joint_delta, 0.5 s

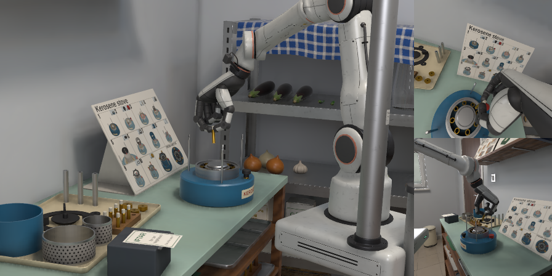R joints 13 6 109 12 53 -44, 589 -21 188, -20 19 -96, 98 12 -18, 0, tips 25 53 154, 27 78 156, 9 64 89, -14 61 79, -31 59 72. Torso joints 457. Base. Camera -789 1433 607, 68 -70 -21, -72 -70 2

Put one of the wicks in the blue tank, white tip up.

R527559499542478427500t501507497i501494497m500500500r500500500l501500500 B500500500
